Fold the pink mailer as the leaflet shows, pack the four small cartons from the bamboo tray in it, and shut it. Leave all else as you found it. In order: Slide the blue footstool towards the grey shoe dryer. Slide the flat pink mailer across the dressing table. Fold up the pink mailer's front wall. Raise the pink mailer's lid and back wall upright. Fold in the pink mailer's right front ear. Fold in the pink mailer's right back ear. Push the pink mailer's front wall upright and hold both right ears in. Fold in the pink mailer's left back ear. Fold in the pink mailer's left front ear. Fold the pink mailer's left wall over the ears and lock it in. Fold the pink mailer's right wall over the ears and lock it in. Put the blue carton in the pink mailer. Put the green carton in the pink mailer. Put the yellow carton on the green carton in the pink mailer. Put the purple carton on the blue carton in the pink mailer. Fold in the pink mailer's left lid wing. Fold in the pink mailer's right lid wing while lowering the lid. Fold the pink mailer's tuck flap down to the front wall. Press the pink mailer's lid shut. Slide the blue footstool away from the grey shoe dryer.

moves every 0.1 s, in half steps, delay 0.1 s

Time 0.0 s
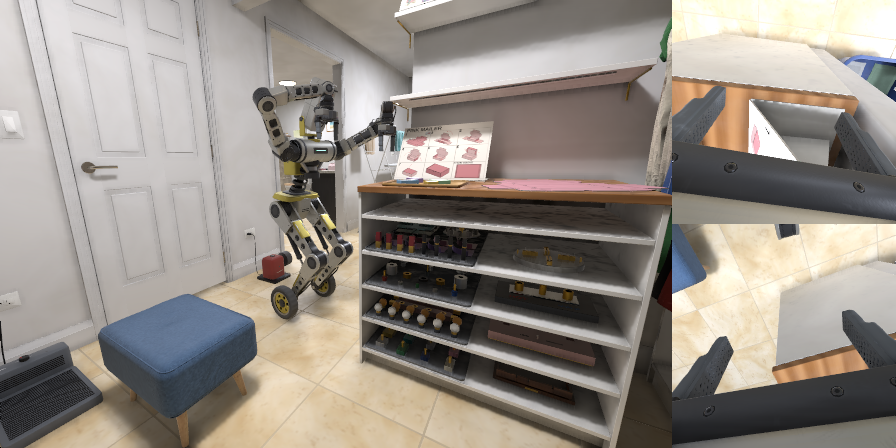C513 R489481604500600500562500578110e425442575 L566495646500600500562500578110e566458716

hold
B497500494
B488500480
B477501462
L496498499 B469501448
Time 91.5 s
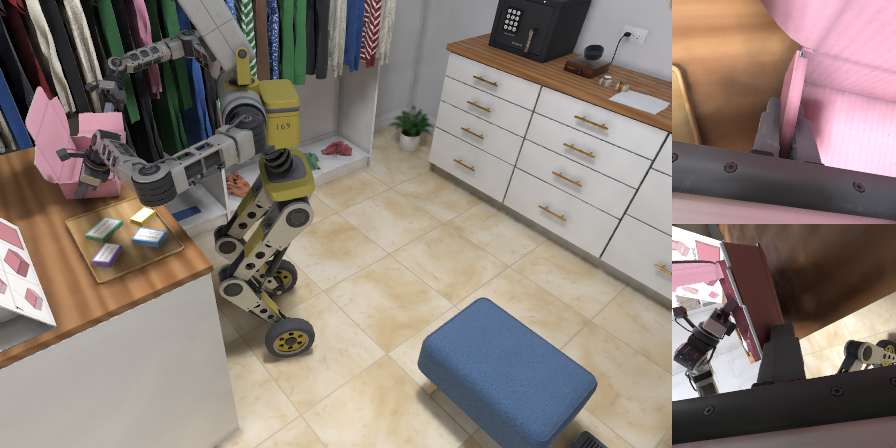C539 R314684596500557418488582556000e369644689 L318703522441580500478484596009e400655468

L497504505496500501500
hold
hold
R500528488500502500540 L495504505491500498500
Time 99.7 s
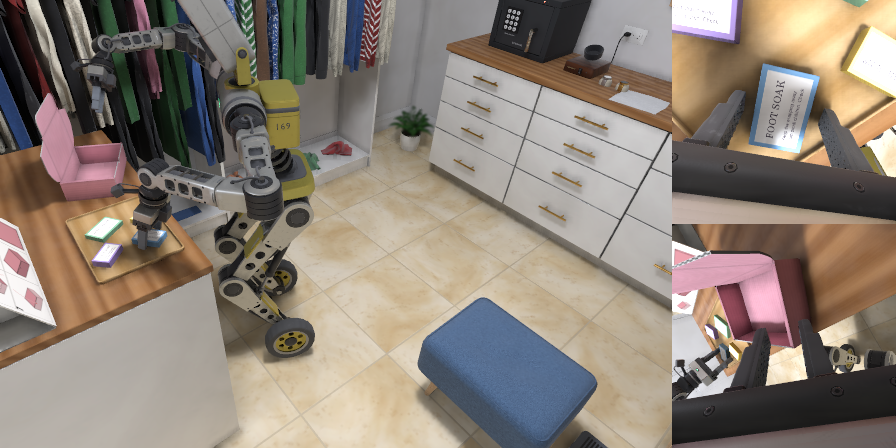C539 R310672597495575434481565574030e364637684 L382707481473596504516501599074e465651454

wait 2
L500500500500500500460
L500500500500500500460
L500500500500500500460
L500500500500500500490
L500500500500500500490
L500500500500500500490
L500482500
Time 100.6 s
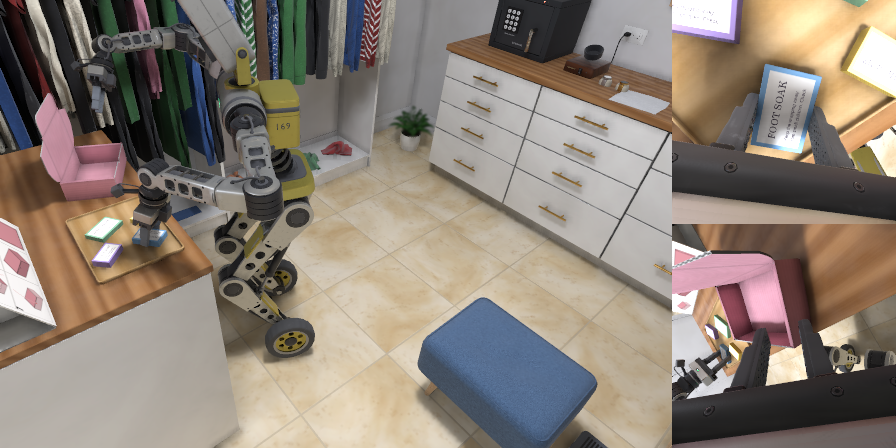C539 R310672597495575434481565574030e364637684 L382707481473596504516501599049e465651454

L500448500
L495422505
L486412513500498500500
L468424533500494500500
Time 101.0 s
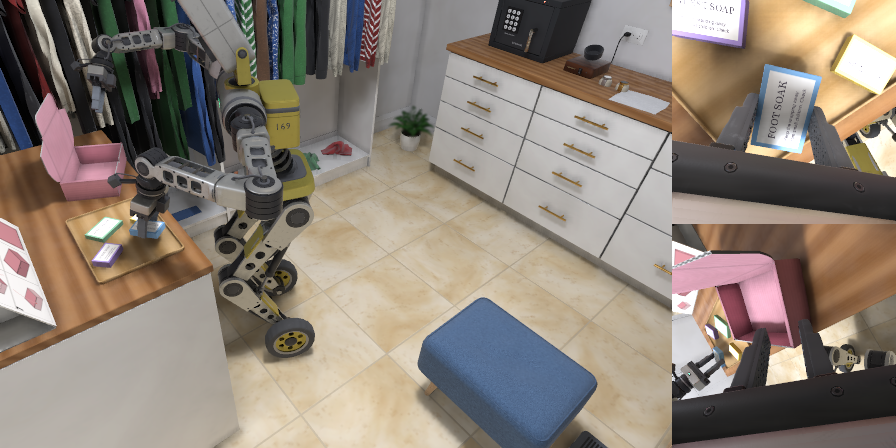C539 R310672597495575434481565574030e364637684 L382697481472596504516501599049e465651454

Re500502500 L443450560500488500500e397478486
L422476581500484498500e364472494
L412490589500482500500e355470509
L410498593500482502500e358478522
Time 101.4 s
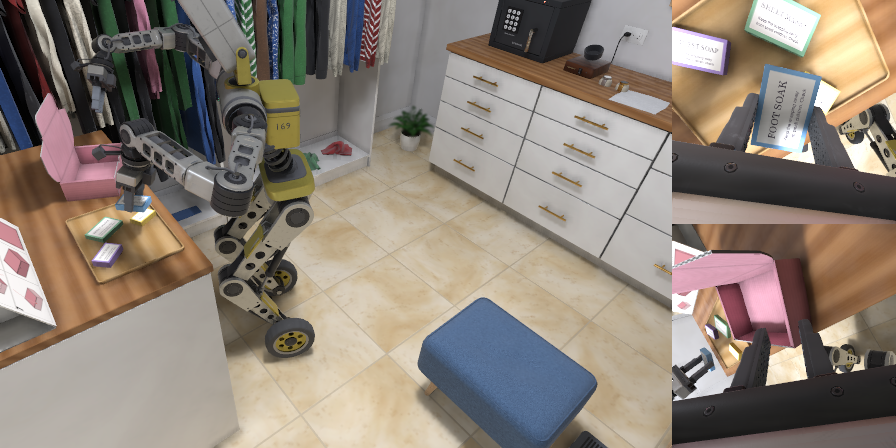C539 R310672597495575434481565574030e364638684 L371685492473596501508501600049e444647452

L412500593500482502500e363478538
L412502593500482500500e366480553
L410500591500482502500e378482563
L410500593500482502500e387482576
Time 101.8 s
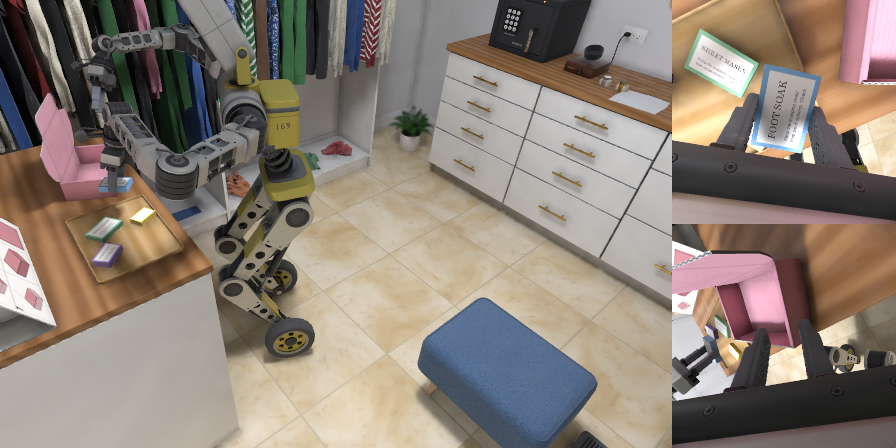C539 R310672597495575434481564574030e364638684 L352685512473596497495501600049e414642460

L410500593500482502500
L414504589500482502500
L419516583502484502500
L436534566502488502500
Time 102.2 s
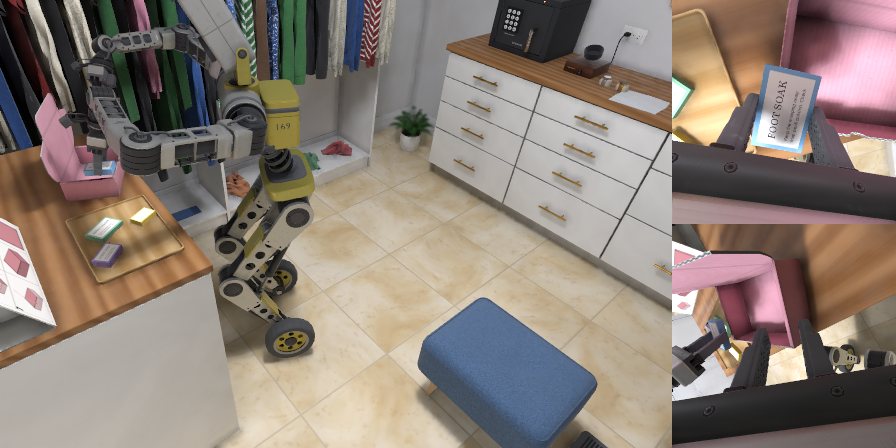C539 R310672597495575434481564574030e364638684 L334685532474596494481501598049e391639478

L464558534500494502500
L487572509
L498576498
L500566498
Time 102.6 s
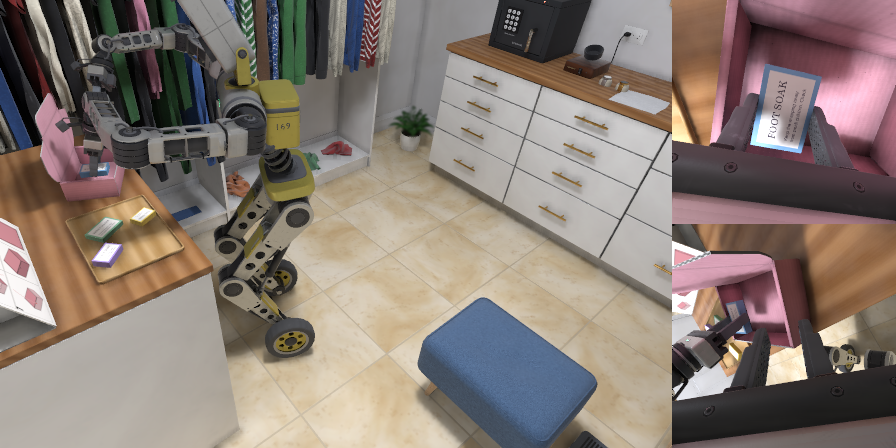C539 R310672597495575434481564574030e364638684 L325696541473596492476501597049e383644488

L500548500
L502528500
hold
L500502498
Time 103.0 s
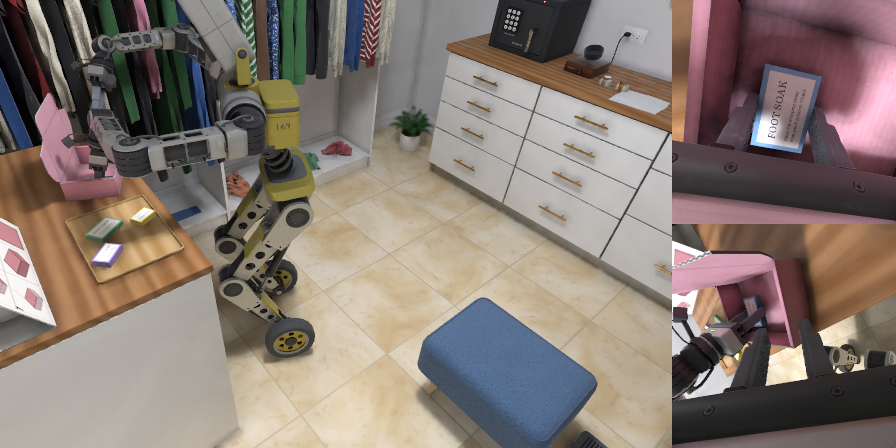C539 R310672597495575434481565574030e364638684 L325707541473596493476501597049e383649488

hold
hold
R500500500 L500502498500500500510
L500502498500500500509
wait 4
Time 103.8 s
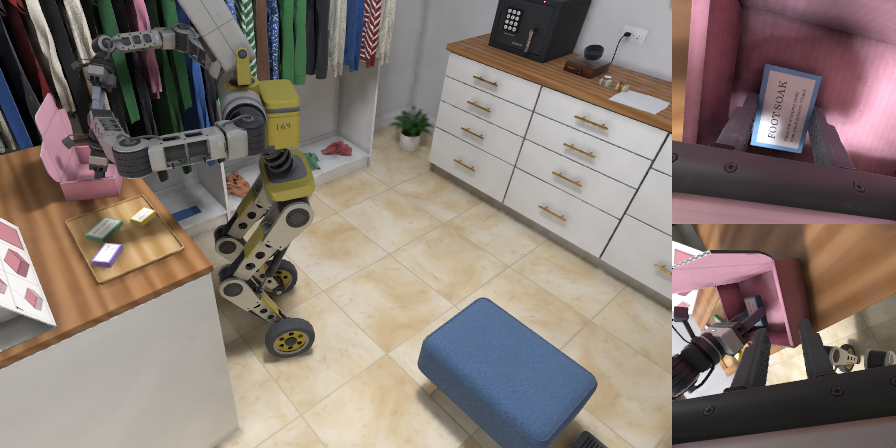C539 R310672597495575434481565574030e364638684 L325707541473596493476501597059e383649488

L500490502
L500468502
L500444500
L500426500
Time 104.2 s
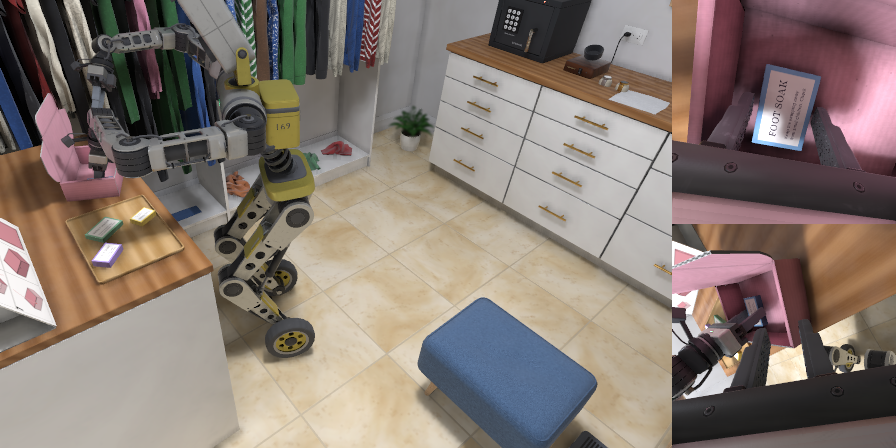C539 R310672597495575434481565574030e364638684 L325703541473596493476501597058e383646488

L504420491502494498500
L513422473503482495500
L528440444507466493500
L544470412510448490500
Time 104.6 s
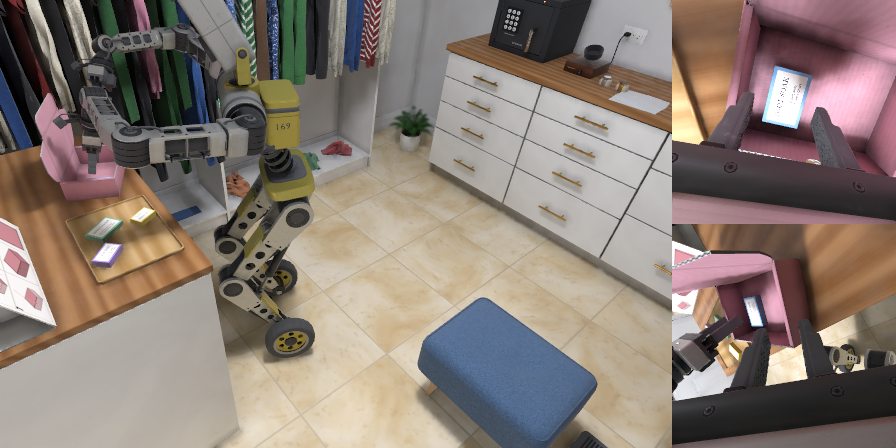C539 R310672597495575434481565574030e364638684 L327687537476597492467499594058e386639484

L556494391512436487500e559498429
L559502386513430485500e566502430
L559502386513430485500
L559502386513430485500
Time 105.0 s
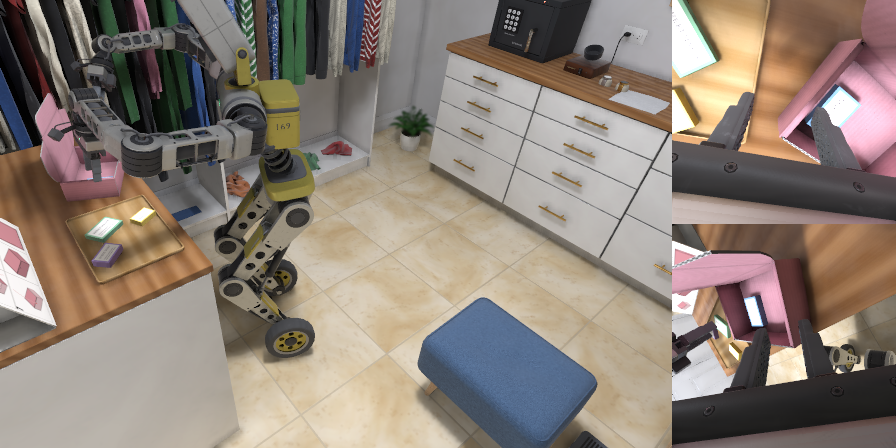C539 R310672597495575434481565574030e364638684 L337684517487599492432497573058e396639473

L555502395513436485500
L546502413510448488500
L531502441507464493500
L515500471503482495500
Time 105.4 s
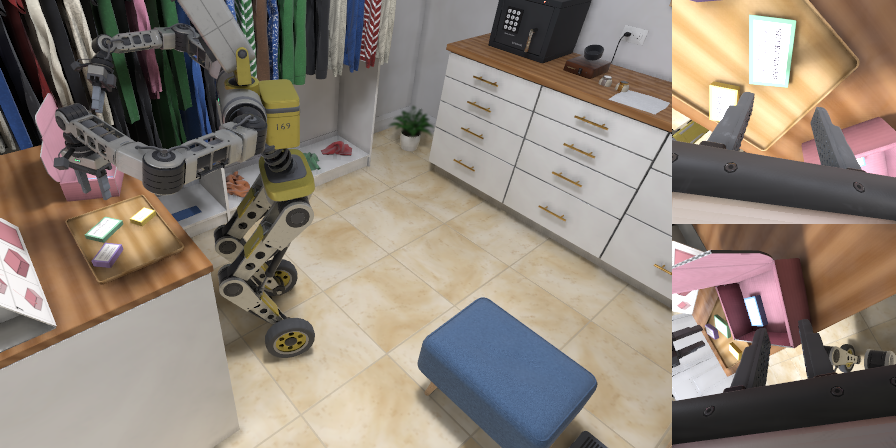C539 R310672597495575434481565574030e364638684 L349685494499600499405500532058e413642460

L503500493
hold
hold
hold
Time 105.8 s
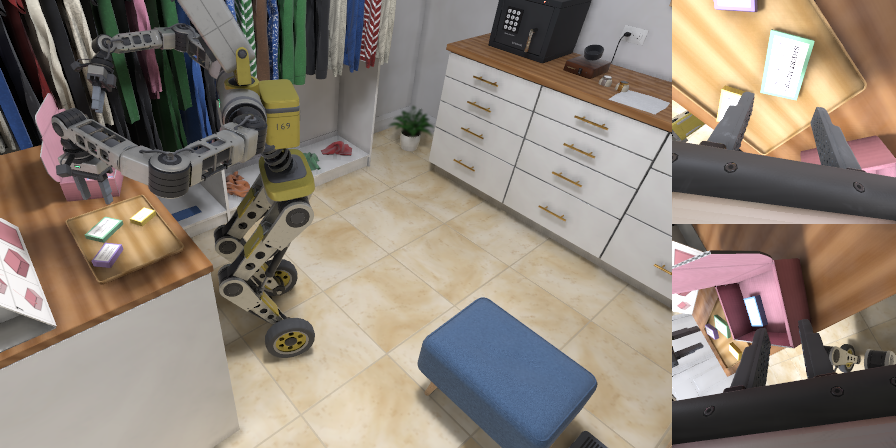C539 R310672597495575434481565574030e364638684 L350685492501600500404501527058e413642460

L498530492485500505522
L497560484469500508500
L498572482465500509500
L497564484469500510500
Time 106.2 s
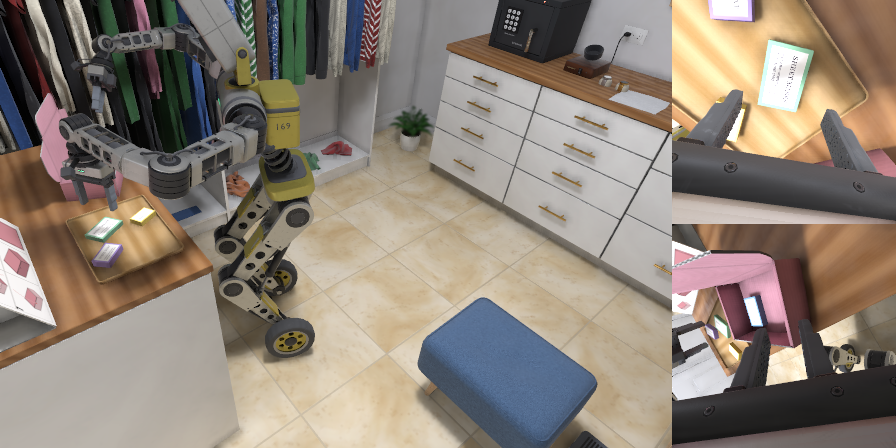C539 R310672597495575434481565574030e364638684 L350691490498599489404501527080e413644460

L498552490481500506500
L499542496490500502500e498504500
Re502494500 L500534498e498506498
L500528500e498510500
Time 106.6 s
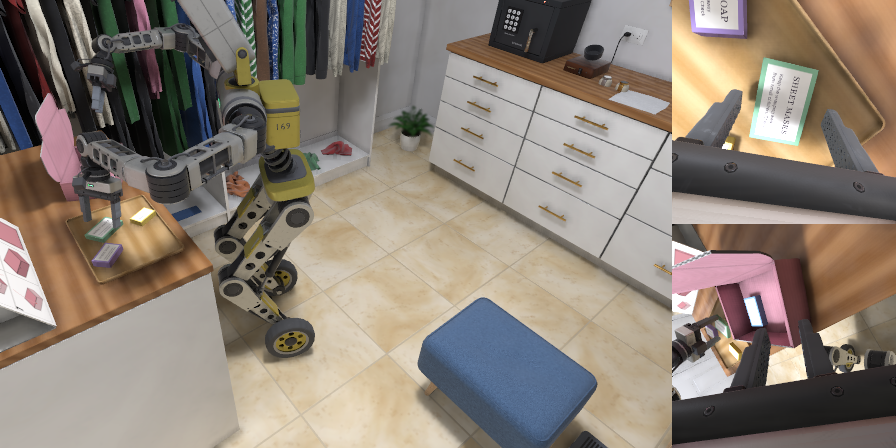C539 R310672597495575434481564574030e364638684 L349703488494596474404501527080e412647461

L500518500
hold
hold
hold
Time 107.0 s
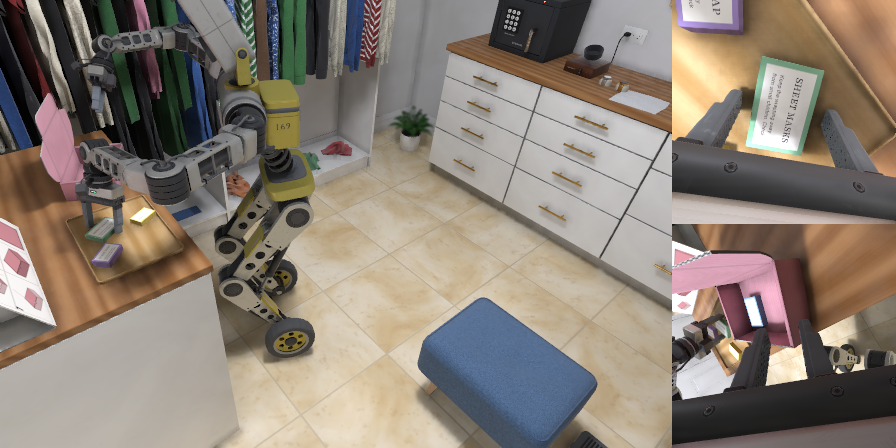C539 R310672597495575434481565574030e364637684 L349707488494596473404501527080e411648461

L500500500500500500460
L500500500500500500460
L500500500500500500460
L500500500500500500490
L500500500500500500490
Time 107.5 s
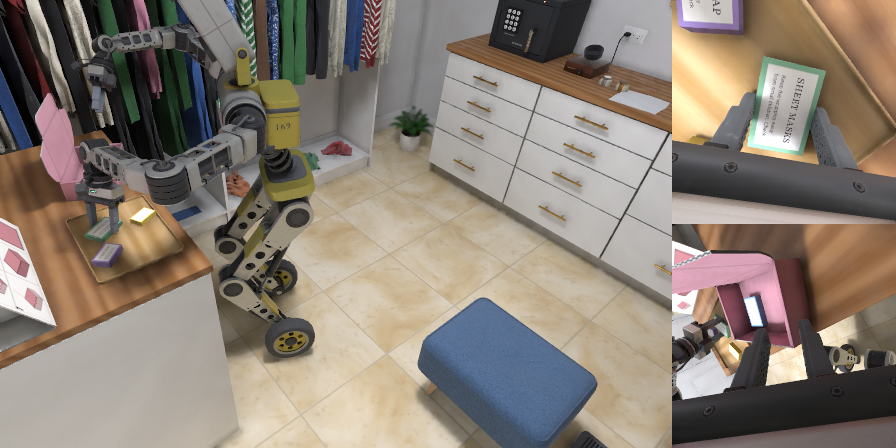C539 R310672597495575434481565574030e364637684 L349707488494596473404501527055e411648461

L500498500500500500490
L500480500
L500446500
L499422506500504500500
L493412516500508500500
